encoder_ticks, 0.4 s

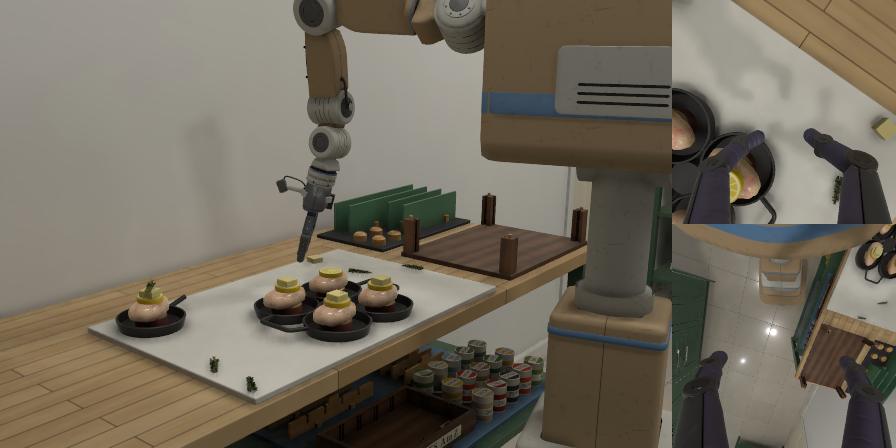R joints 159 -16 -116 79 -47 73 108, 283 29 536, 0 0 -100, 0 100 0, 126, tips 0 -74 146, 0 74 147. L joints -30 101 -45 104 -21 -15 -58, 76 632 86, -9 22 -97, 93 36 -1, 45, tips 0 31 146, 0 -30 147. Torso joints 703. Base. Camera -1359 -126 544, 88 42 -24, 43 -90 0
3852,1870,728,2944,1510,2873,3281,126,0,-74,146,0,74,147,1705,3203,1533,3229,1805,1872,1385,45,0,31,146,0,-30,147,703,0,0,2048

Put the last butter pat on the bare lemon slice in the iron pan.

3852,1870,728,2944,1510,2873,3281,126,0,-74,146,0,74,147,1778,3034,1754,3034,1628,1884,879,45,0,31,146,0,-30,147,703,0,0,2048
